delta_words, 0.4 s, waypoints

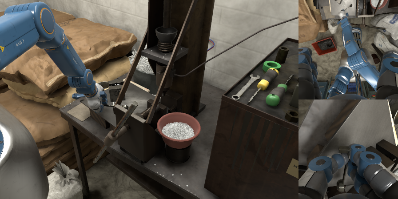R -206 684 918, 18 87 46, 3 -47 88, 0, tips 0 -11 115, 15 8 120, -15 7 119. L -224 20 819, 0 100 0, 75 0 -66, 115, tips 0 72 116, 15 -71 117, -15 -71 117. Camera 821, 0 58 81, 100 0 0

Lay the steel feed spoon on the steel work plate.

R down 10 tipaway 0t499513491i501483489m501488493 L right 0
